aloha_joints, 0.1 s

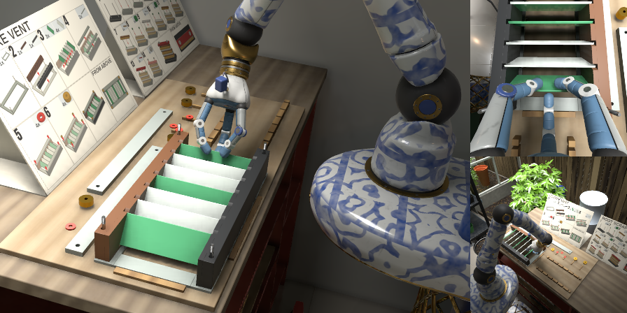R joints -1 29 -19 121 52 59 -27, 429 40 74, -2 58 -81, 87 -40 -30, 23, tips 0 -20 147, 17 9 147, -16 10 147. Torso joints 537. Camera 147 1092 707, 19 -84 -51, -96 -28 9
[-0.012, 0.515, -0.338, 2.111, 0.914, 1.025, -0.476, 0.16, 0.000, -0.020, 0.147, 0.017, 0.009, 0.147, -0.016, 0.010, 0.147, 0.537]

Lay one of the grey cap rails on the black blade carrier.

[0.000, 0.472, -0.362, 2.090, 0.859, 1.080, -0.437, 0.16, 0.000, -0.020, 0.146, 0.017, 0.009, 0.147, -0.016, 0.010, 0.147, 0.537]
